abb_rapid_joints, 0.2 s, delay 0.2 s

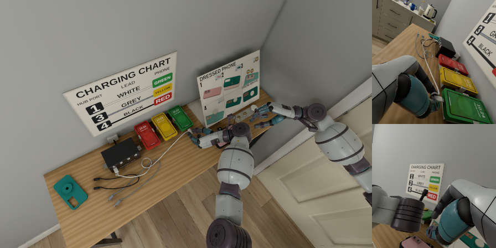R joints 13 44 7 100 107 -53 -38, 629 -355 171, 25 66 -71, 74 34 58, 9, tips 22 37 154, 23 79 155, 8 54 92. L joints 55 -12 -60 55 -29 -104 172, 796 -121 46, 84 13 -53, 21 -97 9, 0, tips 20 -45 153, 24 -72 155, 9 -56 79. Torso joints 549. Base. Camera 481 244 926, 36 -36 -86, -58 -81 9
T_ROB_R: MoveAbsJ [12.9,43.8,7.0,100.3,107.1,-53.0,-37.5], vmax, fine, tool0;
T_ROB_R: g_MoveTo 8.6;
T_ROB_R: Set_thumb [21.8,37.3,153.5];
T_ROB_R: Set_index [23.4,78.6,154.5];
T_ROB_R: Set_middle [8.1,54.1,92.4];
T_ROB_L: MoveAbsJ [54.9,-12.1,-59.6,55.4,-29.1,-103.9,172.3], vmax, fine, tool0;
T_ROB_L: g_MoveTo 0.0;
T_ROB_L: Set_thumb [19.7,-44.8,152.6];
T_ROB_L: Set_index [24.0,-72.0,155.4];
T_ROB_L: Set_middle [9.0,-56.0,79.0];
Set_torso [549.3];
Set_base [0.0,0.0,0.0];

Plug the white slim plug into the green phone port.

T_ROB_R: MoveAbsJ [13.1,43.8,6.9,100.1,107.1,-53.0,-37.5], vmax, fine, tool0;
T_ROB_R: g_MoveTo 8.5;
T_ROB_R: Set_thumb [21.9,37.9,153.3];
T_ROB_R: Set_index [23.5,77.9,154.6];
T_ROB_R: Set_middle [8.0,54.2,92.6];
T_ROB_L: MoveAbsJ [55.4,-12.4,-59.3,54.0,-29.0,-103.1,172.4], vmax, fine, tool0;
T_ROB_L: Set_thumb [22.6,-59.3,148.1];
T_ROB_L: Set_index [27.1,-55.1,149.5];
T_ROB_L: Set_middle [9.0,-56.1,79.0];
